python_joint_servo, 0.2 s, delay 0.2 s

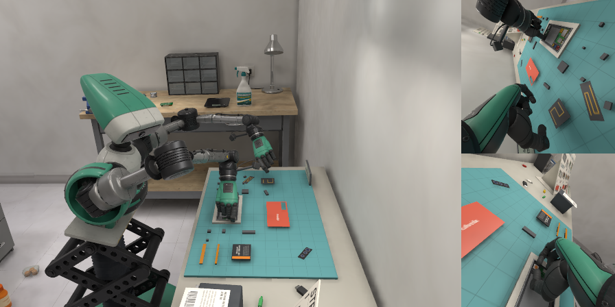R joints 136 10 -121 95 108 -101 161, 490 -70 14, 0 0 -100, 1 -100 0, 4, tips 17 32 107, 19 57 108, 7 45 63, -10 42 56, -22 42 51. L joints 113 60 -90 90 117 -58 -74, 625 212 70, 44 0 -90, 0 100 0, 31, tips 16 -15 108, 16 -79 109, 6 -43 74, -10 -40 66, -21 -39 59. Torso joints 139. Base. Camera 583 -1165 752, -8 91 -40, 100 6 -4
right.servo_j([2.372, 0.170, -2.105, 1.655, 1.890, -1.762, 2.812])
right.gripper.move(0.004)
right.move_thumb(0.017, 0.032, 0.107)
right.move_index(0.019, 0.057, 0.108)
right.move_middle(0.007, 0.045, 0.063)
right.move_ring(-0.010, 0.042, 0.056)
right.move_little(-0.022, 0.042, 0.051)
left.servo_j([1.965, 1.043, -1.570, 1.579, 2.043, -1.010, -1.287])
left.gripper.move(0.031)
left.move_thumb(0.016, -0.015, 0.108)
left.move_index(0.016, -0.079, 0.109)
left.move_middle(0.006, -0.043, 0.074)
left.move_ring(-0.010, -0.040, 0.066)
left.move_little(-0.021, -0.039, 0.059)
torso.move(0.139)
base.move(0.000, 0.000, 0.000)

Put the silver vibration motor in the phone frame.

right.servo_j([2.375, 0.171, -2.102, 1.653, 1.891, -1.766, 2.809])
right.gripper.move(0.005)
right.move_index(0.018, 0.060, 0.108)
right.move_little(-0.021, 0.042, 0.050)
left.move_thumb(0.015, -0.015, 0.109)
left.move_ring(-0.010, -0.041, 0.067)
left.move_little(-0.022, -0.039, 0.059)
